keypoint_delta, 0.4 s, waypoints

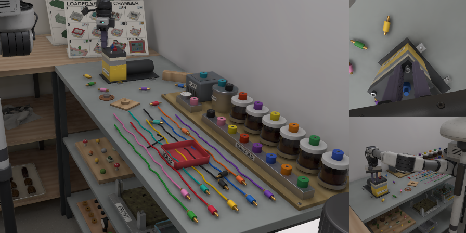R -277 536 1903, 0 100 0, 1 0 100, 16. Base. Camera 680, 2 41 91, 100 -5 0

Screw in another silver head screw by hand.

R500500500500500516500500484
